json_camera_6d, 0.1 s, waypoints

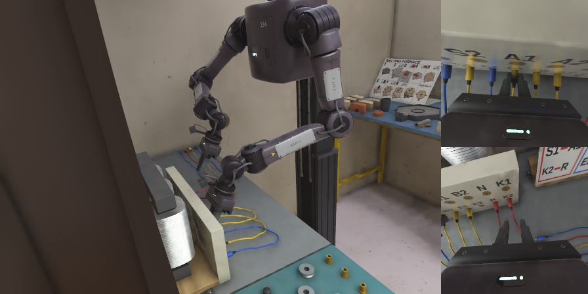R -80 90 1170, -37 90 22, -29 -33 90, 23. L -35 257 969, -34 93 16, -42 -30 86, 13. Base. Camera 1485, -12 -92 -38
{"right": {"position": [-0.080, 0.090, 1.170], "rotation": [-0.886, -0.265, -0.381, -0.286, -0.334, 0.898], "gripper": 0.023}, "left": {"position": [-0.035, 0.257, 0.969], "rotation": [-0.843, -0.227, -0.488, -0.416, -0.300, 0.858], "gripper": 0.013}, "base": [0.000, 0.000, 0.000]}

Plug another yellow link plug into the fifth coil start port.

{"right": {"position": [-0.080, 0.090, 1.170], "rotation": [-0.883, -0.265, -0.388, -0.292, -0.335, 0.896], "gripper": 0.023}, "left": {"position": [-0.033, 0.257, 0.969], "rotation": [-0.839, -0.224, -0.496, -0.424, -0.302, 0.854], "gripper": 0.023}, "base": [-0.001, 0.000, 0.001]}
